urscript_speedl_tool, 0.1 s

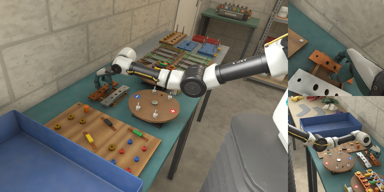R -128 584 885, 0 100 0, -88 0 48, 37, tips 15 20 124, 24 72 126, 6 72 125, -10 40 66, -21 39 59. Base. Camera 598, 7 56 82, 99 -12 0

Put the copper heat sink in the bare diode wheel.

speedl(in_tool([-0.001, -0.003, -0.031, 0.00, 0.00, 0.00]), a=5)
rq_move(203)
set_thumb([0.010, 0.074, -0.031])
set_index([-0.005, -0.037, -0.013])
set_middle([-0.005, -0.037, -0.017])
set_ring([0.000, 0.000, 0.000])
set_little([0.000, 0.000, 0.000])
set_base([0.000, 0.000, 0.00])
